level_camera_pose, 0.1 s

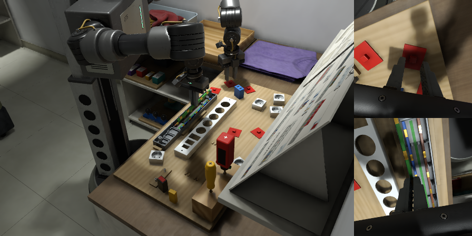R 17 797 1055, 0 100 0, -81 0 59, 4. L 192 842 1291, 0 100 0, 94 0 35, 28. Base. Camera 1659, -4 64 77, 100 7 0
R504699514500600500419500559004 L548710573500600500594500535028 B500500500

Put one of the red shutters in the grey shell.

R503701520500600500419500559000
